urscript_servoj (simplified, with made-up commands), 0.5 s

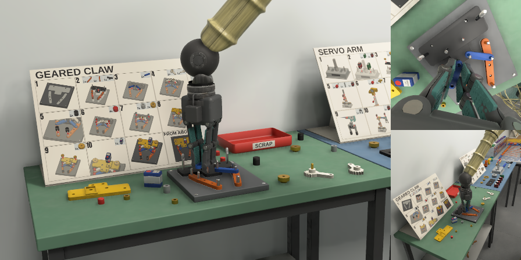R joints 126 3 22 90 -30 -43 114, 811 -61 825, 0 0 -100, -99 -16 0, 14. Torso joints 567. Base. Camera 55 869 1188, 62 -74 -24, -77 -63 -4
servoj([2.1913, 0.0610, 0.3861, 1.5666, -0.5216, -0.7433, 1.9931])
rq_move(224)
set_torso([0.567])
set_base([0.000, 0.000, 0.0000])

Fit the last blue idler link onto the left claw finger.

servoj([2.1751, 0.0540, 0.3787, 1.5625, -0.5215, -0.7268, 1.9927])
rq_move(255)
set_base([0.000, 0.000, -0.0001])
